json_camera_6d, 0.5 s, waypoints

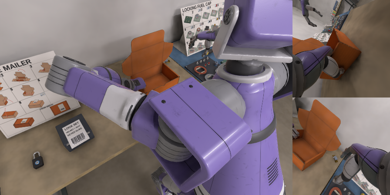R 282 -261 878, -16 54 83, -72 -63 27, 71, tips 15 4 124, 21 90 125, 4 90 125, -13 90 122. L -51 -42 909, -17 22 96, -84 48 -26, 3, tips 14 -42 122, 22 -60 124, 5 -61 124, -13 -62 121. Base. Camera 1520, 3 -64 -77
{"right": {"position": [0.282, -0.261, 0.878], "rotation": [-0.672, 0.556, -0.489, -0.723, -0.635, 0.272], "gripper": 0.071, "thumb": [0.015, 0.004, 0.124], "index": [0.021, 0.090, 0.125], "middle": [0.004, 0.090, 0.125], "ring": [-0.013, 0.090, 0.122]}, "left": {"position": [-0.051, -0.042, 0.909], "rotation": [0.513, 0.852, -0.103, -0.841, 0.475, -0.259], "gripper": 0.003, "thumb": [0.014, -0.042, 0.122], "index": [0.022, -0.060, 0.124], "middle": [0.005, -0.061, 0.124], "ring": [-0.013, -0.062, 0.121]}, "base": [0.000, 0.000, 0.000]}

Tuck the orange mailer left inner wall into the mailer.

{"right": {"position": [0.283, -0.260, 0.876], "rotation": [-0.672, 0.557, -0.488, -0.723, -0.636, 0.270], "gripper": 0.072, "thumb": [0.015, 0.003, 0.124], "index": [0.021, 0.090, 0.125], "middle": [0.004, 0.090, 0.125], "ring": [-0.013, 0.090, 0.122]}, "left": {"position": [-0.051, -0.038, 0.909], "rotation": [0.514, 0.851, -0.106, -0.840, 0.475, -0.263], "gripper": 0.000, "thumb": [0.018, -0.068, 0.108], "index": [0.020, -0.042, 0.116], "middle": [0.004, -0.054, 0.121], "ring": [-0.012, -0.058, 0.120]}, "base": [0.027, 0.000, 0.000]}
